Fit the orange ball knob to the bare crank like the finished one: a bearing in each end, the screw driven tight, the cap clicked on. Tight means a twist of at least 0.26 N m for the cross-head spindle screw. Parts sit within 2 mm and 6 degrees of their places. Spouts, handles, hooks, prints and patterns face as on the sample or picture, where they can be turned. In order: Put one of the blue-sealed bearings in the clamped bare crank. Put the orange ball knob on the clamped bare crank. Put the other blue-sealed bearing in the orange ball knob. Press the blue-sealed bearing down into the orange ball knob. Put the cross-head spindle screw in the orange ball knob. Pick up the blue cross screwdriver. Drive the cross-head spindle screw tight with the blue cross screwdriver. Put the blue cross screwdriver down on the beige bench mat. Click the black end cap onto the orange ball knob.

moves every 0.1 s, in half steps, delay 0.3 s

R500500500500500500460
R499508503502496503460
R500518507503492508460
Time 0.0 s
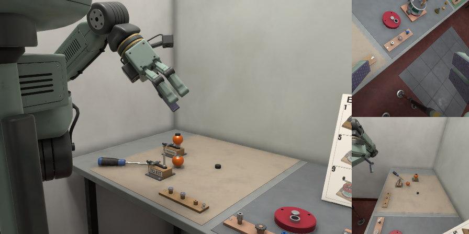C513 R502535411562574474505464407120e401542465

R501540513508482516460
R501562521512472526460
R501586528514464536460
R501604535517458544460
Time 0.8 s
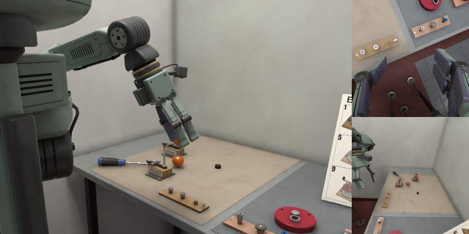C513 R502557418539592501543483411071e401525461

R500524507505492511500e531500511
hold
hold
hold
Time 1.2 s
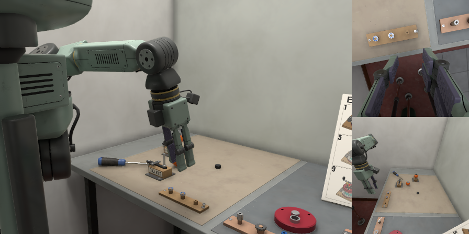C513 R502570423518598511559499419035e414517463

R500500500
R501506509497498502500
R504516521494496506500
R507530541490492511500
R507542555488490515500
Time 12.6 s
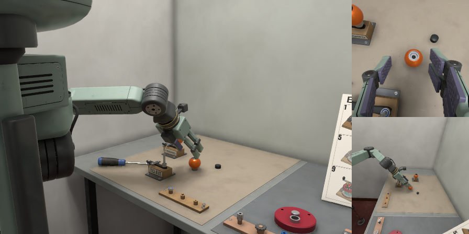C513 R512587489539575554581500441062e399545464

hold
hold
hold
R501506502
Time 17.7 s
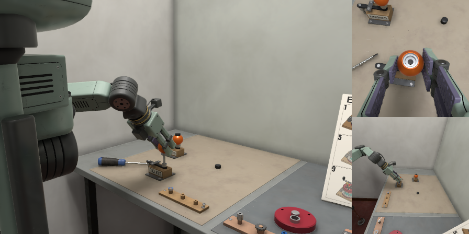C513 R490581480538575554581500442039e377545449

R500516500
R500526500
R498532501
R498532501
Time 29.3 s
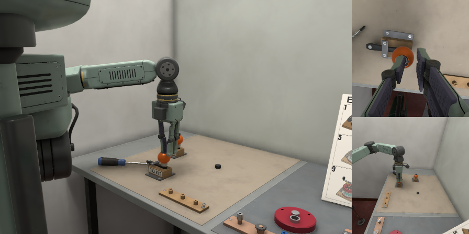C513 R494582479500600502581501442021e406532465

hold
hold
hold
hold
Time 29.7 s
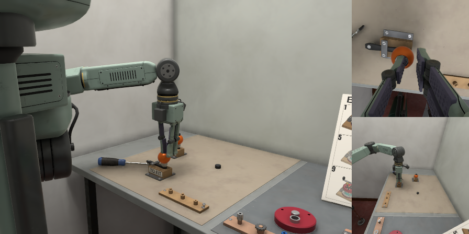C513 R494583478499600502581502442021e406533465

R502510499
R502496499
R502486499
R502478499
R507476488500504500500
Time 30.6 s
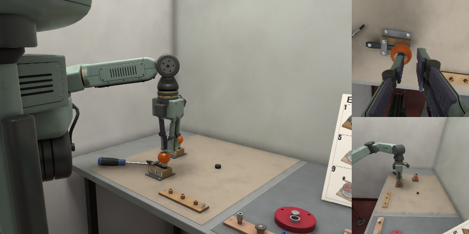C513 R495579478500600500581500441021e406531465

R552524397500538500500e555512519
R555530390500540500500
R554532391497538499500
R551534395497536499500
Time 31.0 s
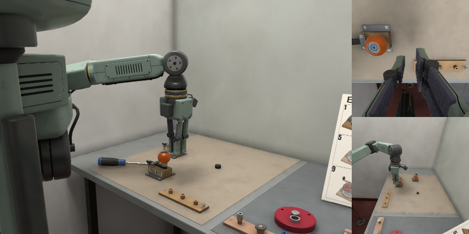C513 R502578464500600500569500428018e412529467

R546536406500534500500
R536534427500526500500
R527532449499518498500
R516526470497512499500
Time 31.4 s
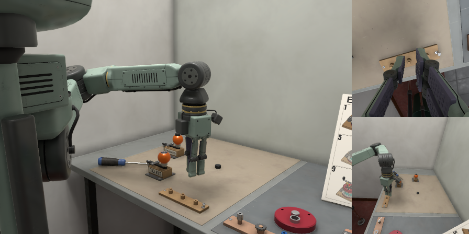C513 R513584440500600500546500411018e429531470

R506518487
R502510496
hold
hold
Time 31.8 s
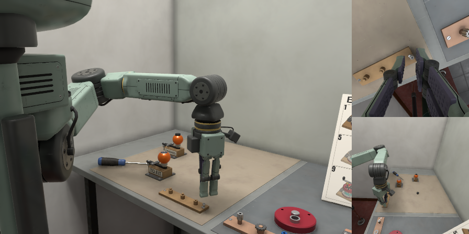C513 R519591428499600500532501405018e440533471

hold
R500506500
R498514501
R498522501501500497500
R500526500
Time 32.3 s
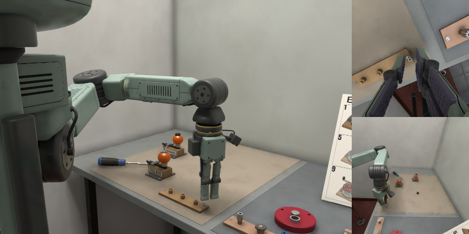C513 R520592428499600500532500405018e441534471

R500520500500500500500
R500514500
hold
hold
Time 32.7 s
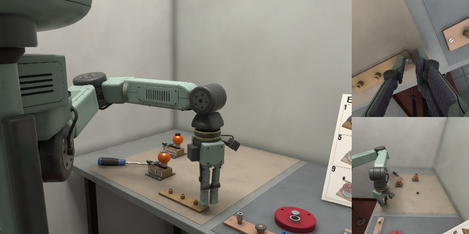C513 R519596428501600500532500405018e440536472

R500500500500500500489
hold
hold
hold
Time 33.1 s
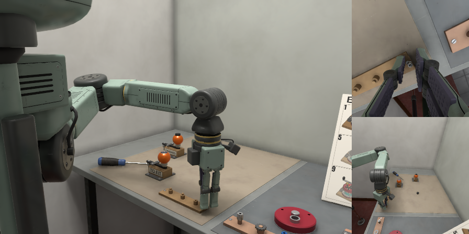C513 R519598428500600500532500405018e440537472

hold
hold
R500500500500500500497
hold
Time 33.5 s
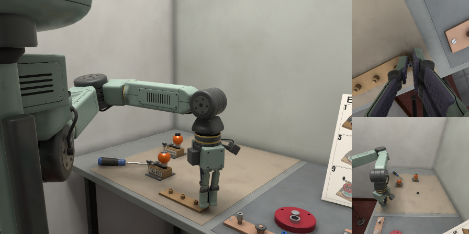C513 R519598428500600500532500405008e440537472

hold
R500490500
R500480500
R498466504
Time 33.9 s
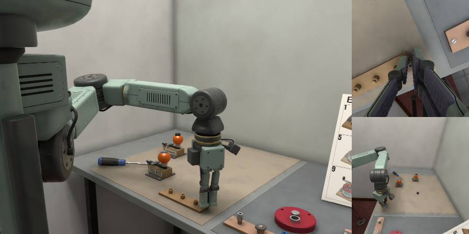C513 R519598428500600500532500405007e440537472

R493454512e489488498
R484448530
R474450552
R462460577
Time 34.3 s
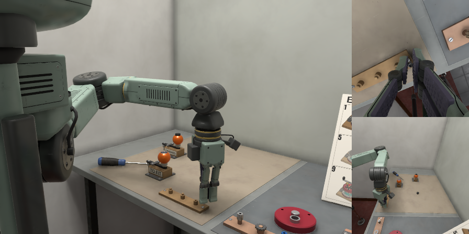C513 R519594428500600500532500405007e440535471

R452472598
R446480609
R442482616
R443484611e429486479
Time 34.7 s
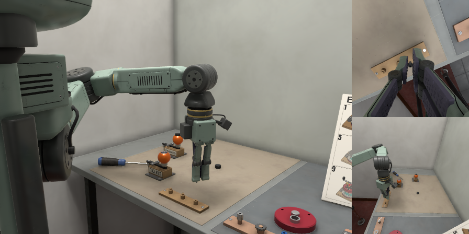C513 R514584439500600500532500405007e430533471

R444486612e437476476
R450488599
R460492578
R476498551
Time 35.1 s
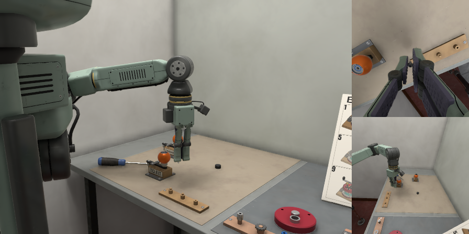C513 R502580462500600499532499405007e413533468

R485500531
hold
R499500503
hold
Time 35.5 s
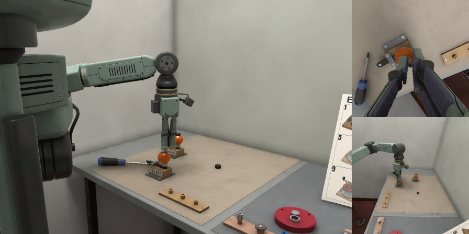C513 R493578480500600499532499405007e405532465

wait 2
R500502500
R500504500
R500508500
R500510500
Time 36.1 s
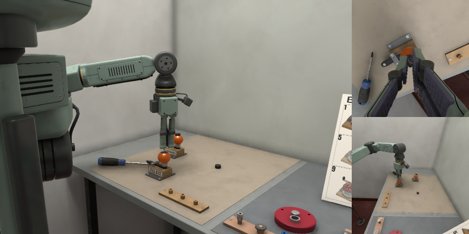C513 R493578481500600500532500405007e405532465

R500510500
R500508500
R500508500
R500508500
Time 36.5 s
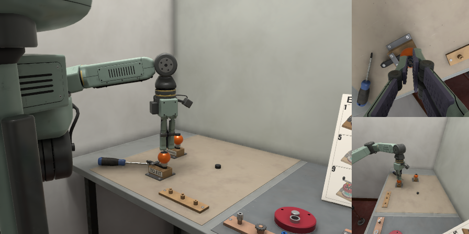C513 R493580481500600500532500405007e405533465

R500508500
R500506500
R500506500
hold
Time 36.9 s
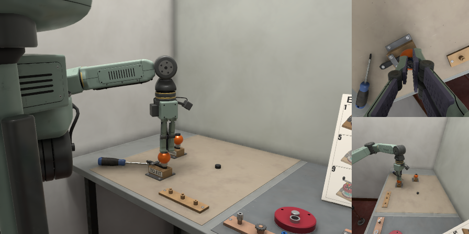C513 R493581481500600500532500405007e405534465

R500500500
hold
hold
hold
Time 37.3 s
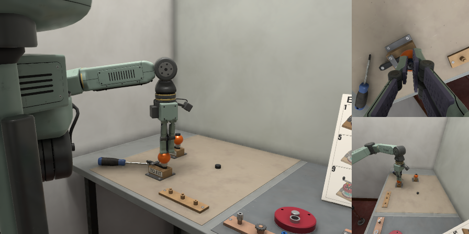C513 R493582481500600500532500405007e405534465

hold
hold
R500500500500500500510
hold
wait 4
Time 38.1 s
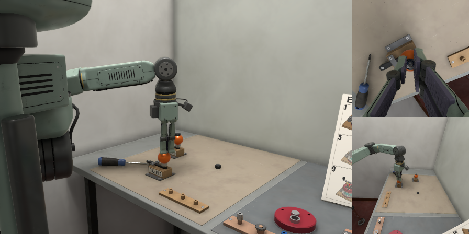C513 R493582481500600500532500405014e405534465

R500496500
R496488500500502500531
R484482505501504497500
R470480512500504493500
R449484521500508488500
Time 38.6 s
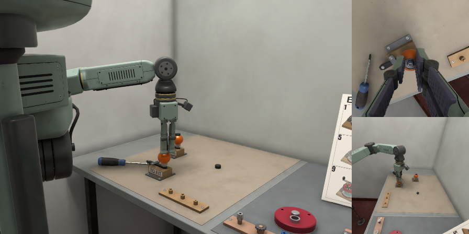C513 R493581481500600500531500405017e405534465

R431488530502512484500
R412496538501514480500
R400504541500516478500
R392508544502518477500
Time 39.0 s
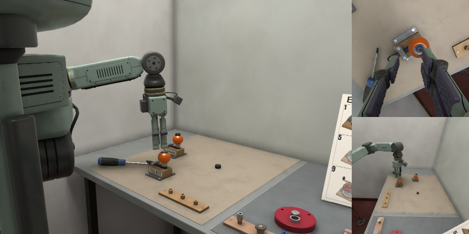C513 R484578485506600500526498404041e397535462

R395508544505518478500
R395508544505518478500
R397510543505516478500
R408516538504514481500
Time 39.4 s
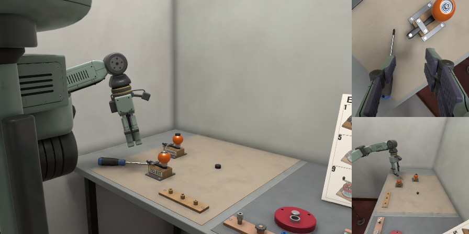C513 R463578493523597500514497401048e378545450

R428524532505512485500
R450526523504510488500
R471526514503506493500
R488520508
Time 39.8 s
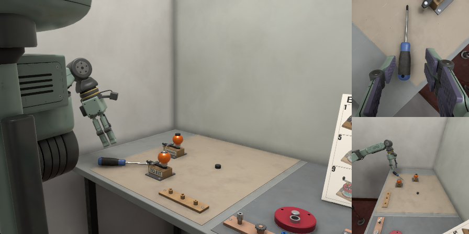C513 R442581502538592499502498400048e367557439

R498516504500500500500
R503510501
hold
hold
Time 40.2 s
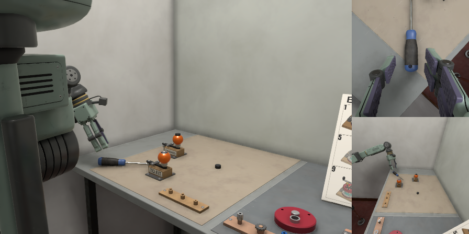C513 R437586505542591499498500400048e365563435

hold
R502508499
R503518498
R507532496
R509542496
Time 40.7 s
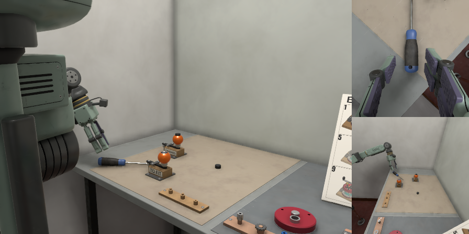C513 R437587505542591499498500400048e365564435

R511544498500498500500
R510538501
R507528500
R506516498
